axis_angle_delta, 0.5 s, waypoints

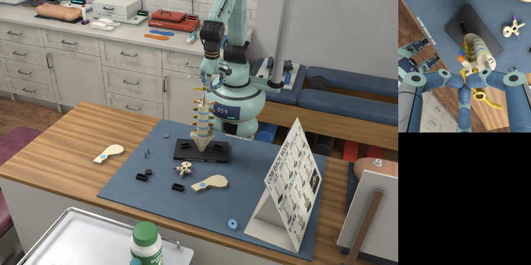R 453 24 318, -4 1 -100, 58 -82 -3, 5, tips 0 -10 132, 10 5 132, -8 4 132. Base. Camera 1756 451 1054, -77 -28 -57, -36 93 3

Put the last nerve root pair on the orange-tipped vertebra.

position: -0.1 0.3 -3.2; rotation: 0.19 0.95 0.23 0.4; gripper: 0.0; thumb: 0.0 0.2 -0.2; index: -0.4 -0.4 -0.3; middle: 0.3 0.2 -0.1
base: 0.0 0.0 0.0
